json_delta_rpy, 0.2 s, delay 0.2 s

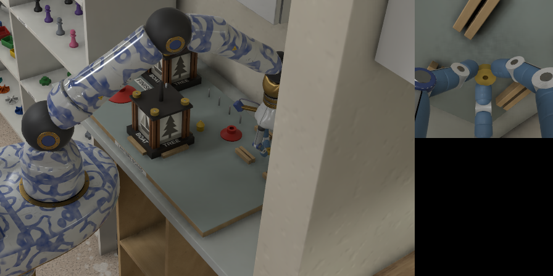R 586 -151 59, 1 0 -100, 99 11 0, 16, tips 0 -15 146, 14 8 146, -14 8 146. Base. Camera -397 -1144 1173, 49 62 -62, 81 -58 5

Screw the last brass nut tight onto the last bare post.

{"arm": {"position": {"x": -12.5, "y": 26.0, "z": 15.4}, "rotation": {"roll": -0.1, "pitch": 0.2, "yaw": 20.8}, "grip": 0.00}}
